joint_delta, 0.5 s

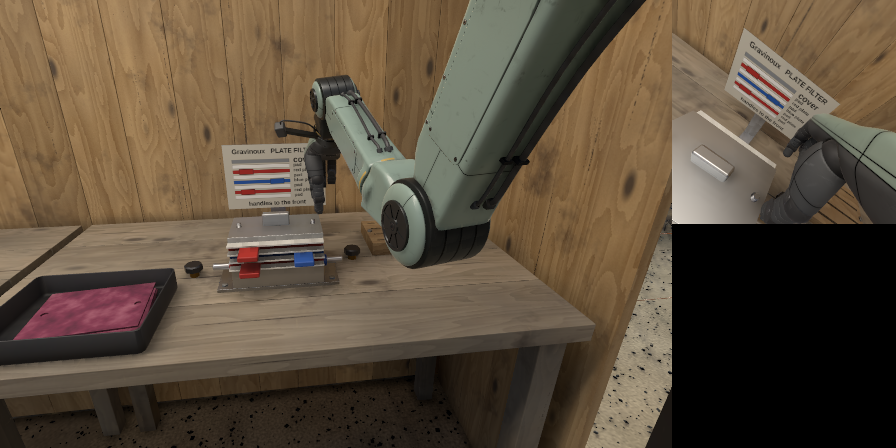R joints 49 19 98 -7 -79 12, 483 -471 998, 2 -1 -100, 48 -88 2, 51, tips 20 6 149, 20 100 150, 8 52 90, -13 48 79. Torso joints 763. Base. Camera 158 280 1261, 32 -87 -37, -94 -35 0

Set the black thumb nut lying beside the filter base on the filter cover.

R613506345618643303483t500512500i500489500m500500499r500500500
